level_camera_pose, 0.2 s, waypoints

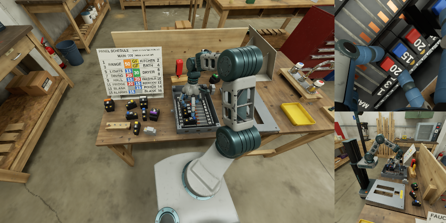R 144 649 498, 0 96 -28, -100 -1 -6, 33, tips 0 -25 156, 97 0 156, 0 27 158, -97 0 156. Base. Head -9 55. Camera 735, 0 82 57, 100 0 0
R536662375500596472400499494033t500500500i500500500m500500500r500500500 B500500500 E500500

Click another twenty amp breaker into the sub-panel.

R536662374501596472400499493018t500517490m500472484
